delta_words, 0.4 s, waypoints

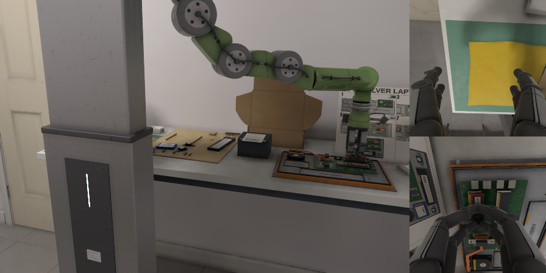R 537 362 1138, -1 100 0, -30 0 -96, 0, tips 19 -7 144, 18 6 144, -18 11 148, -18 -9 148. L -474 284 1495, 0 100 0, 96 0 -29, 126, tips 18 74 147, 18 -74 147, -18 -74 147, -18 74 147. Base. Camera 1220, 0 26 96, 100 -1 0

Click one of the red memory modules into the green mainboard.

R right 0t500508497i500489495m500480491r500520490 L right 0 tipaway 0 B500500500
